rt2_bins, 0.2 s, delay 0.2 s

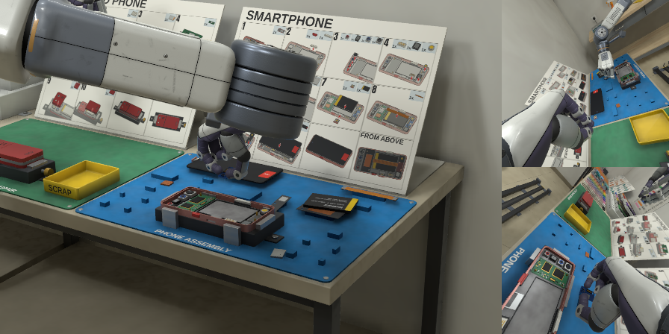R 536 -350 55, 17 -4 -99, 39 92 3, 4, tips 18 33 107, 18 59 108, 7 44 65, -10 42 58, -22 42 52. L 664 -38 228, -5 -20 -98, -3 98 -20, 0, tips 14 -39 123, 21 -48 125, 4 -49 124, -12 -51 122, -28 -53 110. Base. Camera -652 -806 561, 88 31 -36, 32 -95 -1

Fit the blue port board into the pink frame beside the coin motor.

0 104 106 125 131 140 140 255 128 128 128 128 128 128 128 128 128 128 128 128 128 128 128 128 128 128 128 128 128 255 128 128 128 128 128 128 128 128 128 128 128 128 128 128 128 128 128 128
